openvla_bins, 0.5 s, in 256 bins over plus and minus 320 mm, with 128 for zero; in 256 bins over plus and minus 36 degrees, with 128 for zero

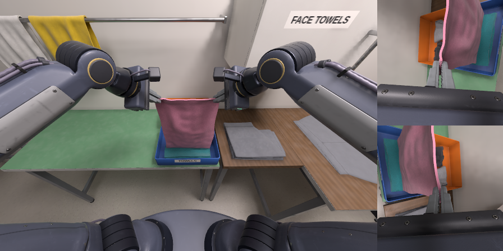R 100 -94 441, -33 7 94, 0 -100 7, 3. L -111 -93 439, 32 7 95, 0 100 -8, 4. Base. Head 0 45. Camera 623, 0 -71 -71

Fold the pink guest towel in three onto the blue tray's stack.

128 139 131 120 129 127 1 128 139 130 121 128 128 0 128 128 128 128 128
